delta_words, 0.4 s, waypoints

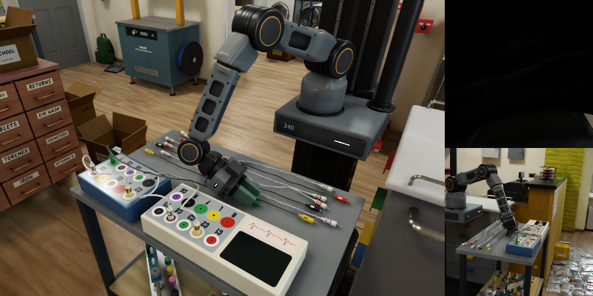R 76 506 581, 78 47 -41, 47 -1 88, 21. Base. Camera 1372, 0 53 85, 100 -1 0

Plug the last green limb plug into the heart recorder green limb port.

R tipaway 0 close 13 B500500500
